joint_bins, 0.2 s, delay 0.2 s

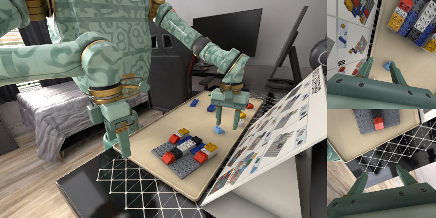R joints 55 44 -71 110 96 -109 13, 401 -199 136, -1 0 -100, 99 -10 -1, 80. L joints 50 22 -59 74 82 -106 -6, 506 162 72, 1 -1 -100, -99 -17 0, 48. Torso joints 388. Base. Camera 730 -321 372, -69 59 -42, 67 74 -7

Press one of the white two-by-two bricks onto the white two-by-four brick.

128 128 128 128 128 128 128 186 122 145 136 129 129 136 131 110 128 128 128 128
